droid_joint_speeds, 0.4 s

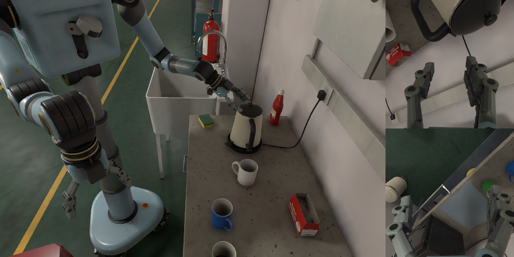R joints 58 0 57 0 -115 0, 629 -242 425, 0 0 -100, 0 100 0, 104. L joints 0 25 105 -9 -66 13, 508 467 293, 63 45 -63, -21 88 42, 49. Torso joints 747. Camera 1010 -324 894, -56 54 -63, 69 72 0

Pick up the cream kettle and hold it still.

[0.00, 0.00, 0.00, 0.00, 0.00, 0.00, 0.00, 0.01, -0.36, -0.19, -0.51, 0.17, 0.74, 0.53, 0.000]
